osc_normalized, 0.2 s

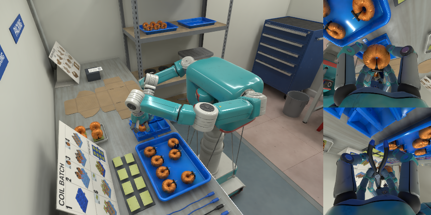R 504 -37 937, 49 51 -70, -16 85 51, 41, tips 0 -33 122, 38 0 122, 0 22 121, -19 0 121. L 540 30 951, -19 -29 -94, 95 19 -25, 56, tips 0 35 123, 36 0 123, 0 -34 123, -33 0 123. Base. Camera 795 757 1604, -37 -73 -58, -88 47 -2

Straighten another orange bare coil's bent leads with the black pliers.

[-0.026, -0.006, 0.026, 0.002, 0.011, -0.007, 0.59, 0.000, 0.000, 0.000, 0.000, 0.000, 0.000, 0.000, 0.000, 0.000, 0.000, 0.000, 0.000, 0.000, 0.000, 0.000, 0.000, 0.000, 0.000, 0.35, 0.000, 0.000, 0.000, 0.000, 0.000, 0.000, 0.000, 0.000, 0.000, 0.000, 0.000, 0.000, 0.000, 0.000, 0.000]
